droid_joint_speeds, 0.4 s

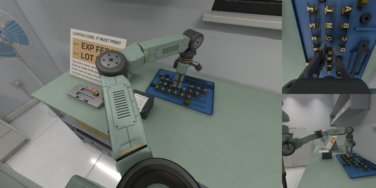R joints -46 105 88 89 75 93 51, 776 2 885, 0 0 -100, 100 -9 0, 17. Torso joints 590. Base. Head 21 46. Camera 231 28 1319, 64 24 -73, 35 -94 0

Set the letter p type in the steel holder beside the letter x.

[-0.09, 0.14, -0.15, -0.07, -0.14, 0.17, 0.09, 0.90, 0.000, 0.000, 0.000, 0.000, 0.00, 0.00]
